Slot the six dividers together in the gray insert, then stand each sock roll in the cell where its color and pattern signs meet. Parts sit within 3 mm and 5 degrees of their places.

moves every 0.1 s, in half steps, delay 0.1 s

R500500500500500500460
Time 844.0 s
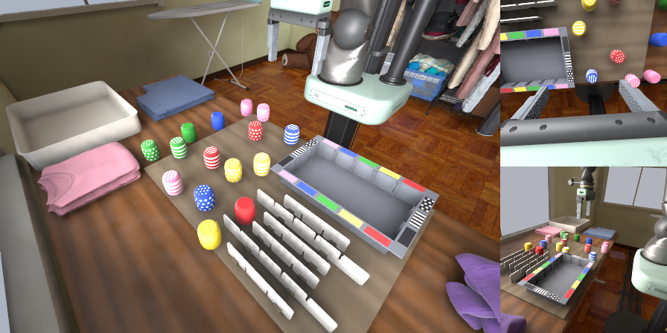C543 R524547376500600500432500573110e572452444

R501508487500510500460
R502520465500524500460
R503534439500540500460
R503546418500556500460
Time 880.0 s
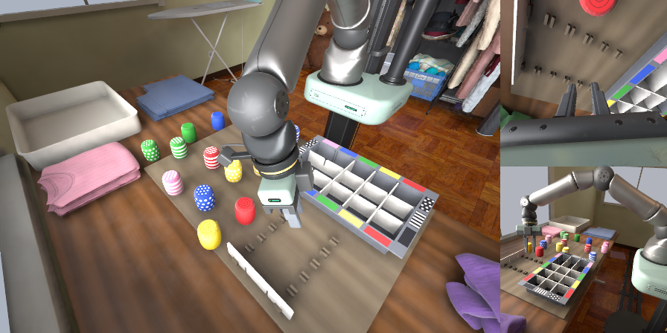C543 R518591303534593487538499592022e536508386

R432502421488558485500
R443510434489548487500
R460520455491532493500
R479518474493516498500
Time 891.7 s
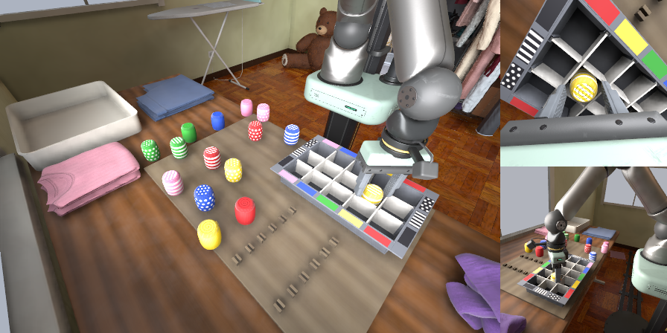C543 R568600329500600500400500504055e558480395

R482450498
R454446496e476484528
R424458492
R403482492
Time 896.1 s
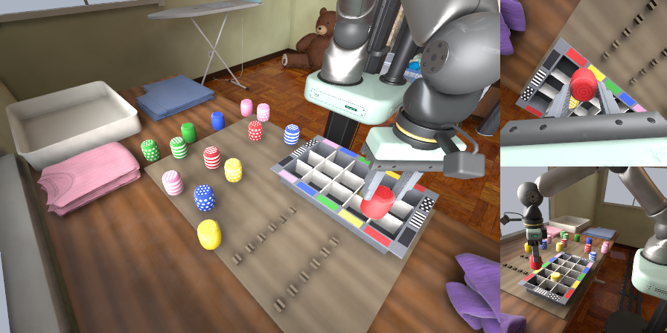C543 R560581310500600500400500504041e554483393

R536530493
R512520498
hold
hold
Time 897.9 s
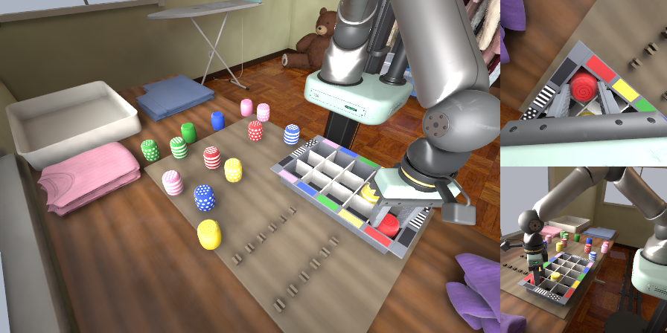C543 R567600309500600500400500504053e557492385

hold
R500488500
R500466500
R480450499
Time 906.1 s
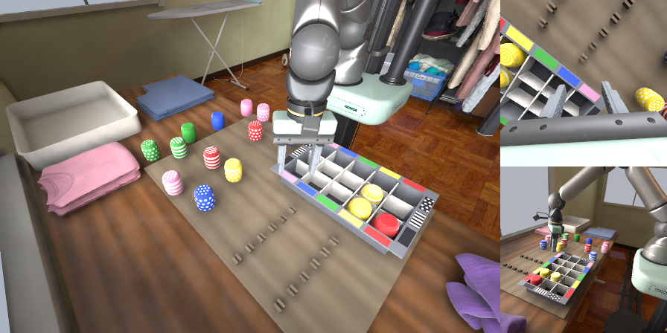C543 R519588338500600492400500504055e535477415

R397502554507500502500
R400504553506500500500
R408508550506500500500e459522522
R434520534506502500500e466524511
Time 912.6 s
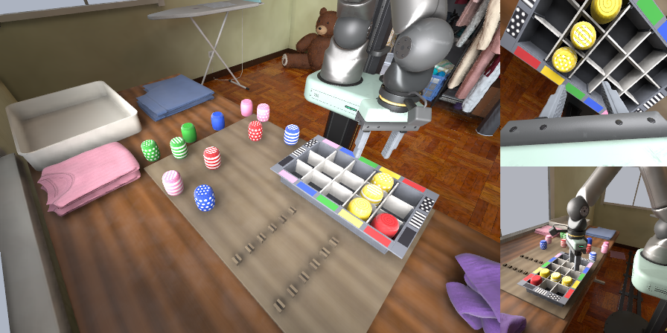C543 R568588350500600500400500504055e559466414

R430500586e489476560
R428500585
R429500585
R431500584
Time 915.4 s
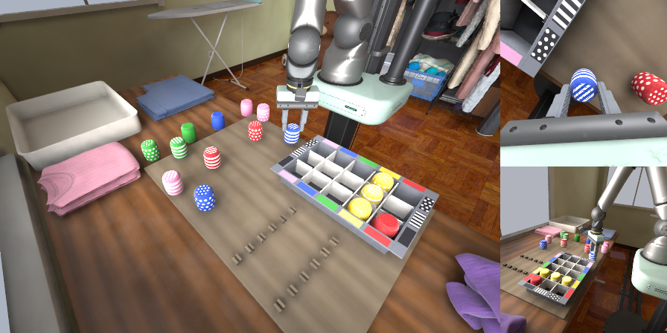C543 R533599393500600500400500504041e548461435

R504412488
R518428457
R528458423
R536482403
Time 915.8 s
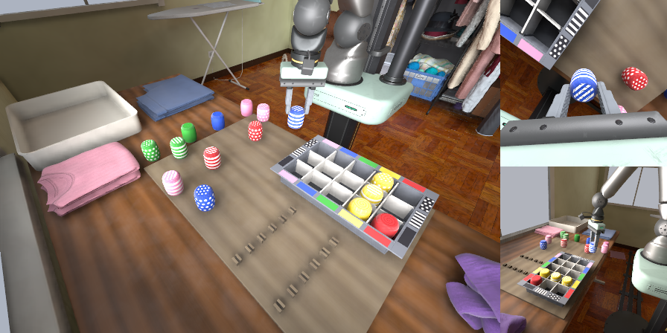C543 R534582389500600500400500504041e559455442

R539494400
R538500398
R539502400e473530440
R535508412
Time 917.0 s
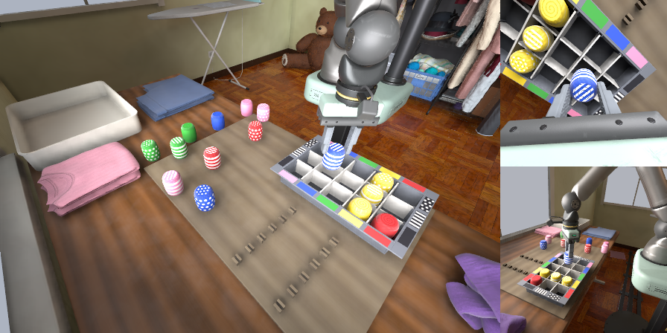C543 R549585349500600500400500504041e550467417

R500544500
R500552500
R501550502
R500540500
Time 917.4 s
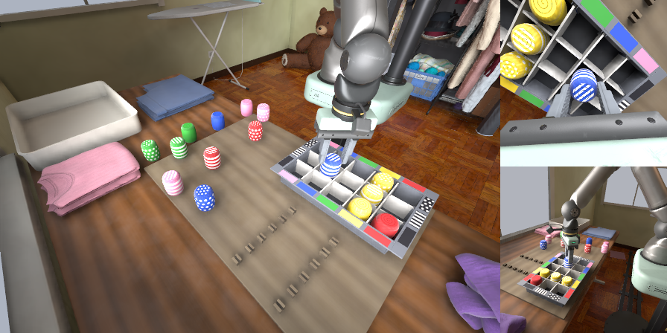C543 R549595349500600500400500504041e548471413

R500528500
hold
R500502500
hold
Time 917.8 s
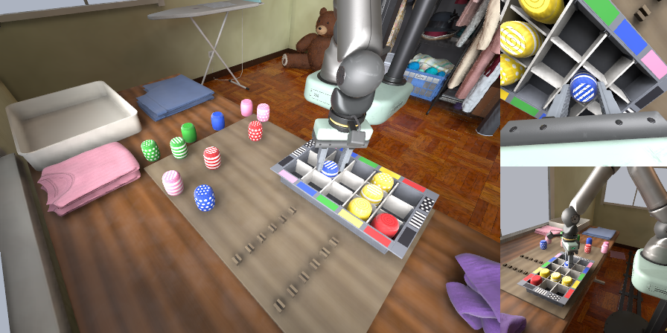C543 R549600349500600500400500504041e547473409

hold
R500500500500500500514
hold
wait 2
R500486500
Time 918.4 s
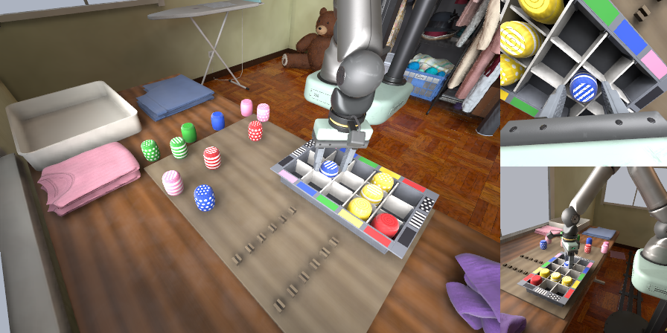C543 R549600349500600500400500504055e547473409

R500462500
R485448516
R459450544
R438464568
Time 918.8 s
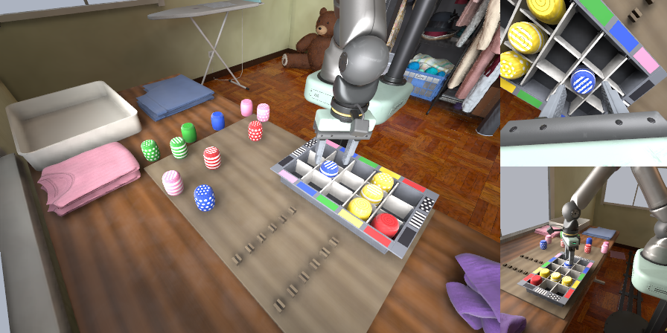C543 R547591351500600500400500504055e548468418

R425484584
R421496590
R419500591e482486560
R418500589e482490558
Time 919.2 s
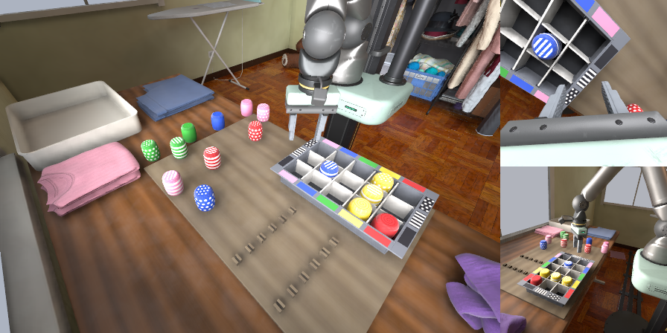C543 R532588368500600500400500504055e547464429

R418500589e485492555
R422502587e485496551
R422506587e483500545
R435514572e480504533
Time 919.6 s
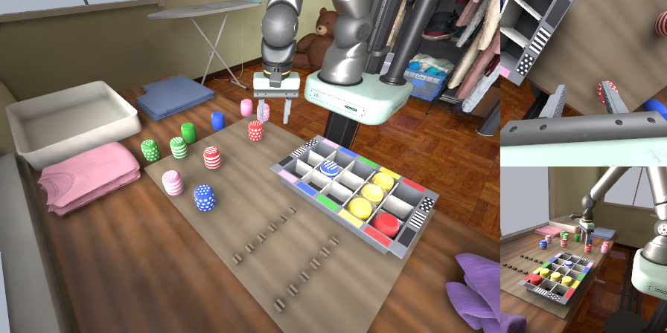C543 R515588388500600500400500504055e543462441

R461524545e476510516
R482524520
R492512507
hold
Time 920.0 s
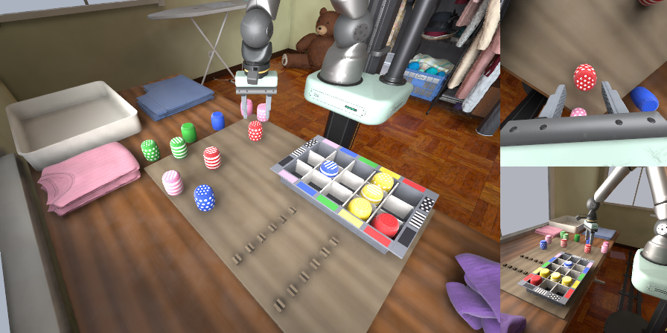C543 R505592399500600500400500504055e538464446

hold
R500516500
R500532500
R501538497
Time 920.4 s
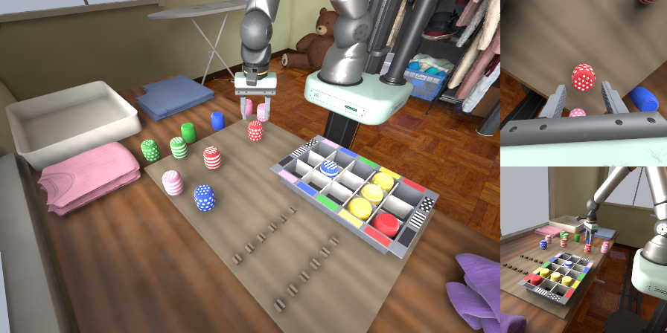C543 R504594399500600500400500504055e537464445

R502532499
R500518500
R500506500501500502460
R500500500501500502460
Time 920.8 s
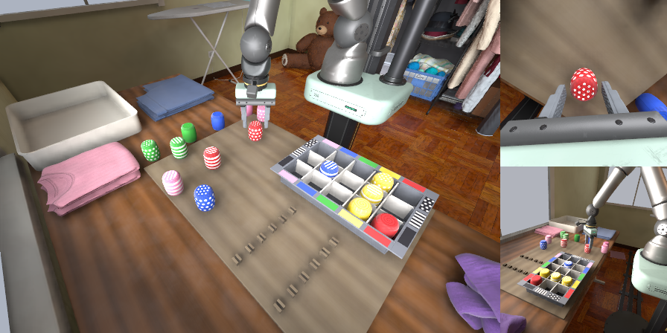C543 R504600399500600500400500504055e533468442

R500500500500500500460
R500500500500500500490
R500496500500500500490
R500474500500500500490
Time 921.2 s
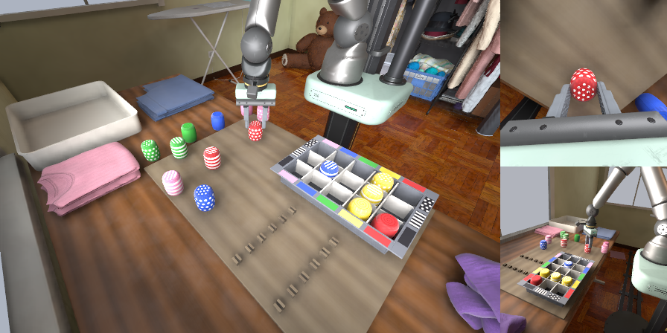C543 R504601399500600500400500504041e533468442

R502448499
R507420495
R518406485
R548430458
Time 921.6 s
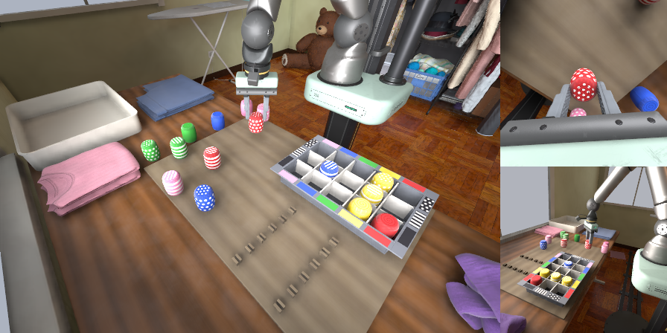C543 R505587398499600500400499504041e545460447

R576468435
R589490423
R590498423
R590502423
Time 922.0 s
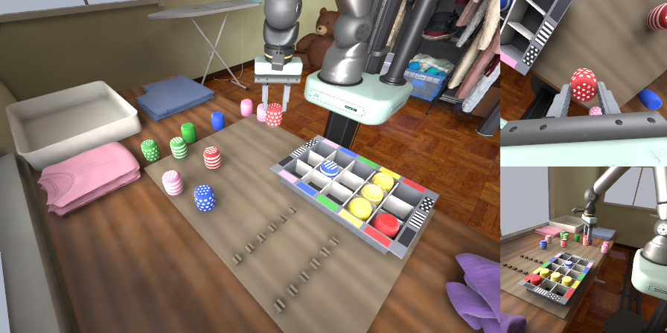C543 R520580386499600501400499504041e551458443

R590502423e504508460
R590500423
R590500421
R592500420
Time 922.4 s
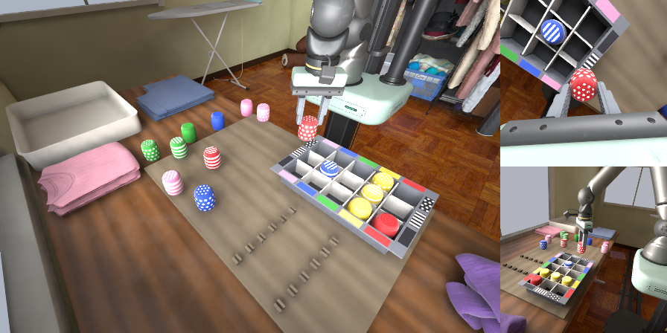C543 R540580368499600501400499504041e553460433

R590500423
R590500423
R590500423
R590500423
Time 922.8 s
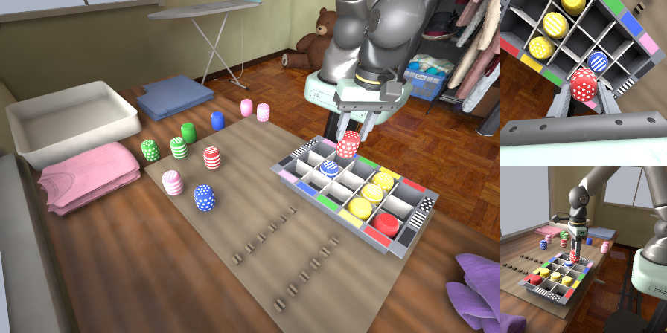C543 R563580349499600501400499504041e557465417

R590502423
R582506428e517534438
R571512439
R548522458
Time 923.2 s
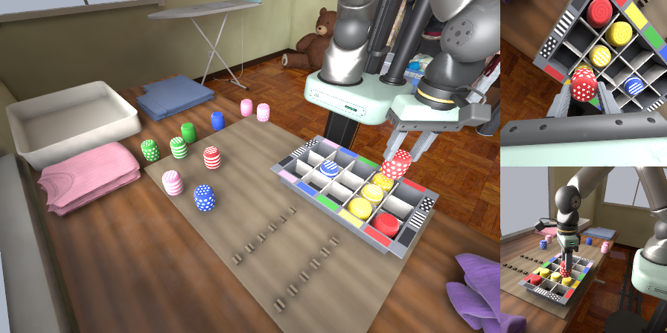C543 R580580334499600501400499504041e560470405

R528530477
R510520492
hold
hold
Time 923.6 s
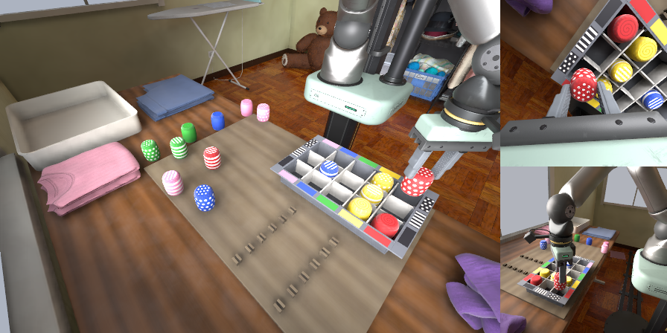C543 R588585328500600501400500504041e563476398

hold
R500522500
R500544500
R497554499
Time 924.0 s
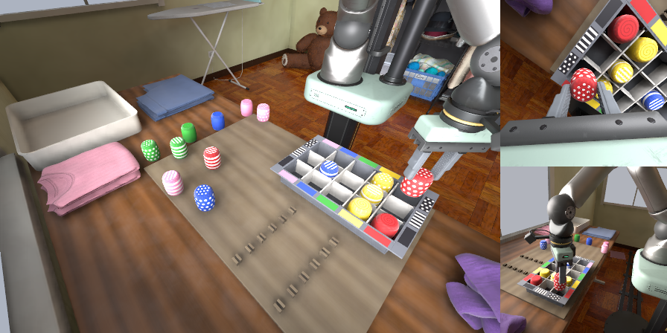C543 R588587328500600500400500504041e563476397

R500552500
R500540500
R500526500
R500512500
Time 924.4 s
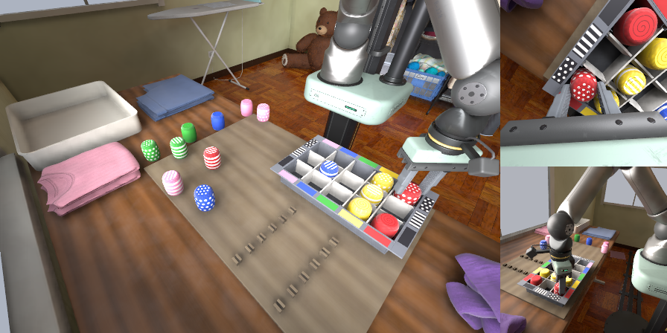C543 R587598328500600501400500504041e562481392

R500504500
hold
hold
R500500500500500500514
hold
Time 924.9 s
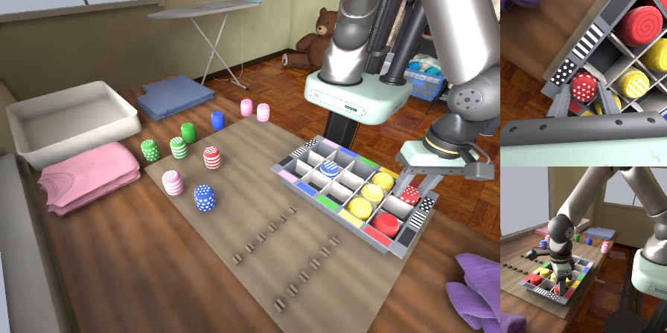C543 R587600328500600500400500504041e562482391

hold
hold
R500488500
R500466500
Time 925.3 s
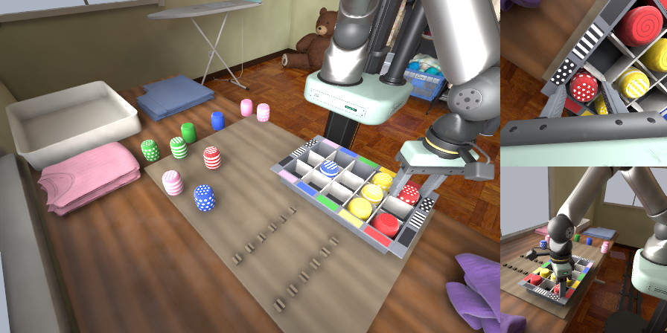C543 R587599328500600500400500504055e562482391

R481450501
R447446501
R417460502
R398482502
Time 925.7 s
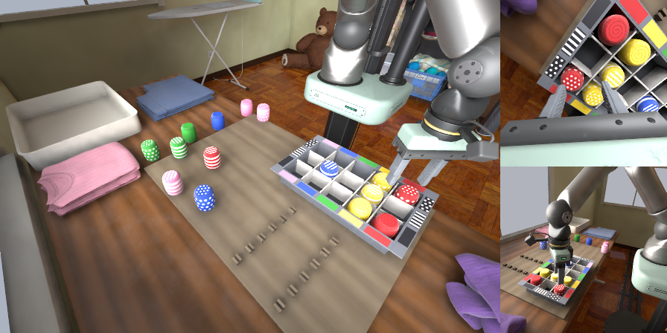C543 R579589328500600500400500504055e560477397

R387498502e442506522
R384502504
R384502504
R386500503
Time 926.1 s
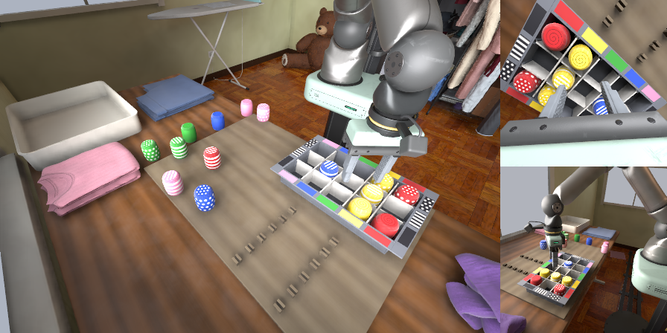C543 R554588329500600500400500504055e549478402

R386500503
R384500504
R386500503
R386502503
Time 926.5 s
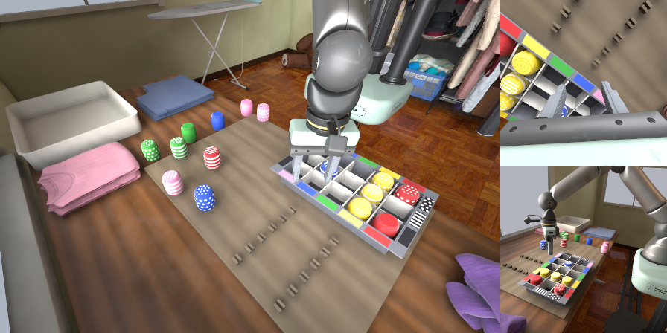C543 R529588329500600500400500504055e538481406

R386500503
R386500503
R386500503
R386500503
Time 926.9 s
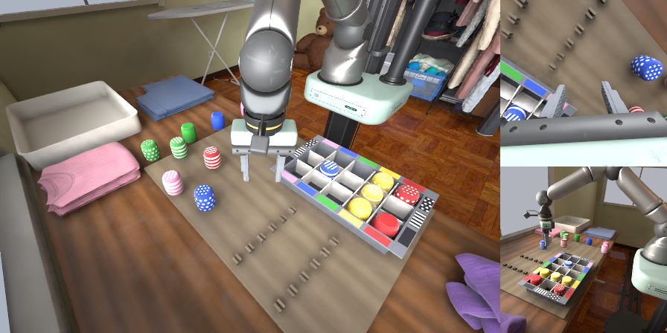C543 R503588330500600500400500504055e528488407

R387502502e454554503
R392508503e456560497
R412516504
R445524502
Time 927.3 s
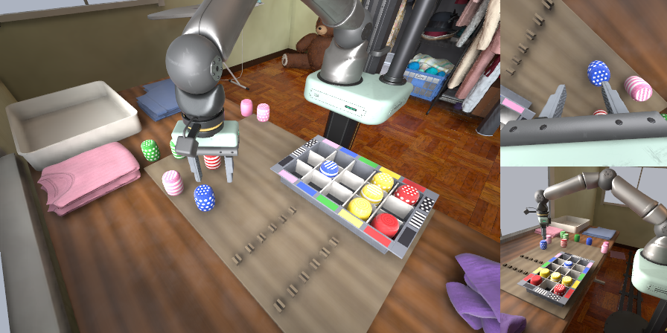C543 R476589331500600501400500504055e517503407

R476522498
R493510498
hold
hold
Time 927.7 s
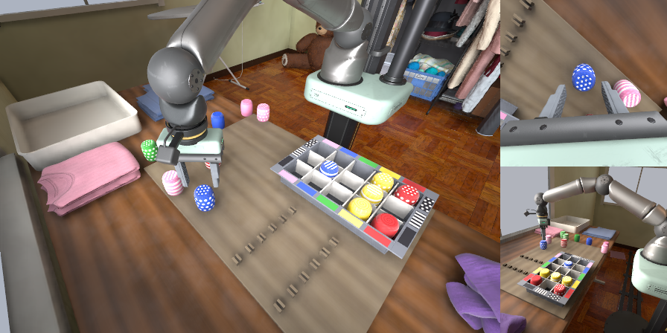C543 R473592331500600500400500504055e516507406

R500500500
R500510500
R500526500
R500536500
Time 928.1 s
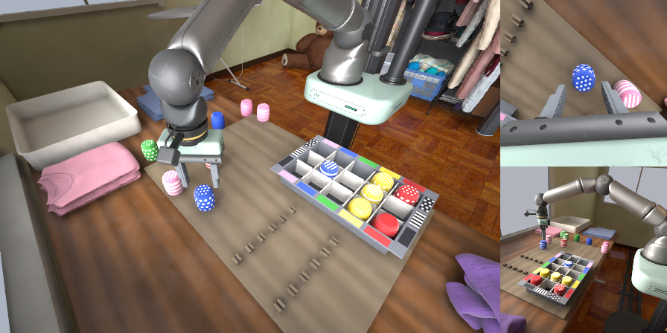C543 R473594331500600500400500504055e515507406

R500536500
R500528500
hold
R500500500498500501460
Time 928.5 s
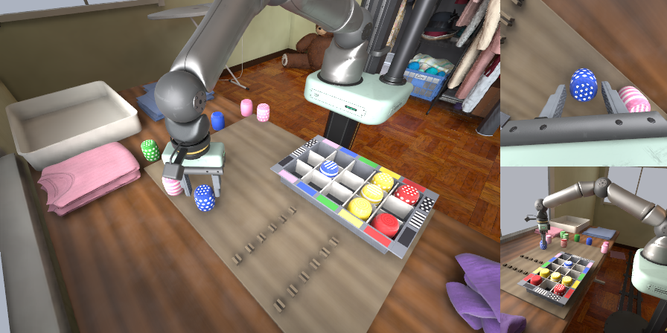C543 R473601331500600500400500504055e515510405

R500498500500500500460
R500500500500500500460
R500502500500500500490
R501488502500500500490
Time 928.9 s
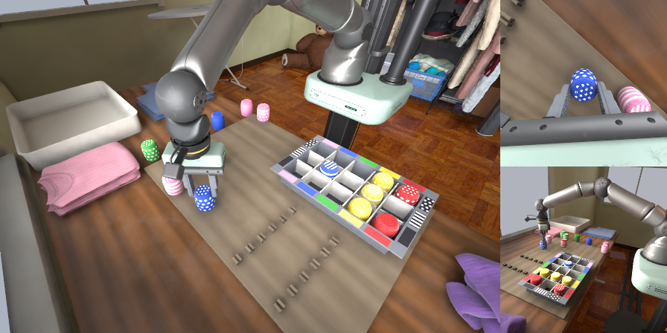C543 R473601331500600500400500504041e515510405

R500466500500500500490
R503436501
R510410503
R534414511
